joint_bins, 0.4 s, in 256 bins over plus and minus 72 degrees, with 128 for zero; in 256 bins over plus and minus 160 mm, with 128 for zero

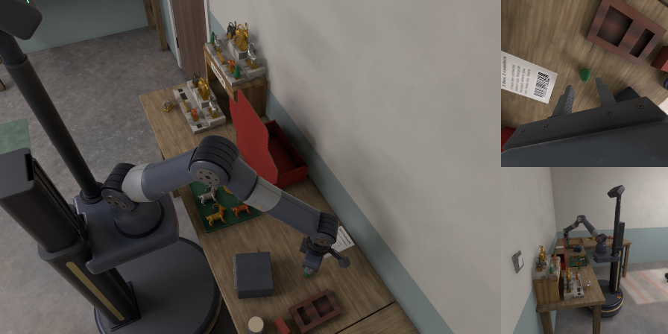R joints 41 57 60 0 63 7, 497 -376 92, 1 0 -100, -75 -66 -1, 43. Torso joints 515. Base. Camera 122 -691 1147, 27 55 -79, 91 -42 2

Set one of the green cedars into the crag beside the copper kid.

128 129 129 128 127 128 100 128 128 128 128
